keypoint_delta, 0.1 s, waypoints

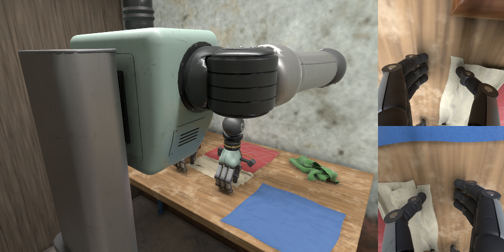R 146 499 787, -2 100 -1, -66 -2 -76, 51, tips 0 -37 146, 23 32 146, 0 32 147, -23 32 147. L -21 498 945, -2 100 -1, 65 2 76, 51, tips 0 37 146, 23 -32 147, 0 -32 147, -23 -32 147. Base. Camera 520, -1 32 95, 100 2 0

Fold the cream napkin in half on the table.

R502474501496500496502499503t500502499i500500500m500501500r500500500 L502474500497500496503499503t500497500i500499500m500500500r500500500 B500500500
